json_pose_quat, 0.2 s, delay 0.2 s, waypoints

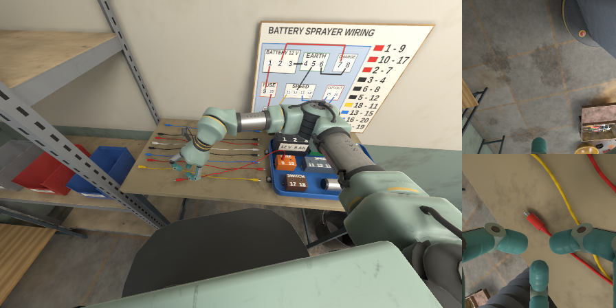R 440 101 53, 0 53 -85, -1 -85 -53, 23, tips 0 -20 133, 17 9 133, -17 10 133. L 220 384 326, 0 0 -100, 0 -100 0, 142, tips 0 82 147, 71 -41 147, -71 -41 147. Base. Head -10 50. Camera 100 -11 531, 63 -11 -77, -17 -99 0
{"right": {"position": [0.440, 0.101, 0.053], "rotation": [0.275, -0.961, 0.005, 0.001], "gripper": 0.023, "thumb": [0.000, -0.020, 0.133], "index": [0.017, 0.009, 0.133], "middle": [-0.017, 0.010, 0.133]}, "left": {"position": [0.220, 0.384, 0.326], "rotation": [0.000, 1.000, 0.000, -0.001], "gripper": 0.142, "thumb": [0.000, 0.082, 0.147], "index": [0.071, -0.041, 0.147], "middle": [-0.071, -0.041, 0.147]}, "base": [0.000, 0.000, 0.000], "head": [-0.173, 0.874]}

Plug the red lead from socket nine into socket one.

{"right": {"position": [0.435, 0.127, 0.016], "rotation": [0.274, -0.961, 0.025, -0.004], "gripper": 0.024, "index": [0.016, 0.009, 0.133]}, "left": {"position": [0.220, 0.384, 0.325], "rotation": [-0.001, 1.000, 0.000, -0.001]}}
